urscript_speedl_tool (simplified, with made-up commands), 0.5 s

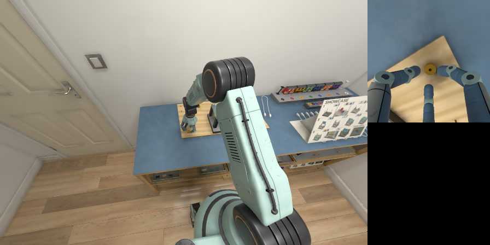R 39 711 480, 0 100 -1, -59 1 81, 34, tips 0 -25 147, 22 13 147, -22 13 147. Base. Head -7 53. Camera 764, 0 80 60, 100 0 0

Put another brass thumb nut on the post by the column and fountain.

speedl(in_tool([0.004, 0.001, 0.008, 0.00, 0.00, -0.24]), a=5)
rq_move(194)
set_thumb([0.000, 0.000, 0.000])
set_index([0.000, 0.000, 0.000])
set_middle([0.000, 0.000, 0.000])
set_base([0.000, 0.000, 0.000])
set_head([0.00, 0.00])
